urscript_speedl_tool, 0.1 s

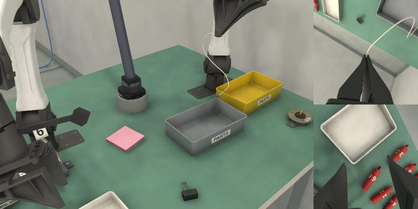R -171 414 371, 33 91 -25, 21 -33 -92, 75. L 138 231 666, -13 86 -50, 69 44 58, 3. Camera 537, 0 54 84, 100 1 0

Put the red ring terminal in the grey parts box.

speedl(in_tool([0.000, 0.000, 0.000, 0.00, 0.00, 0.00]), a=5) # right
rq_move(0) # right
speedl(in_tool([0.031, -0.021, 0.010, 0.04, 0.08, 0.15]), a=5) # left
rq_move(255) # left
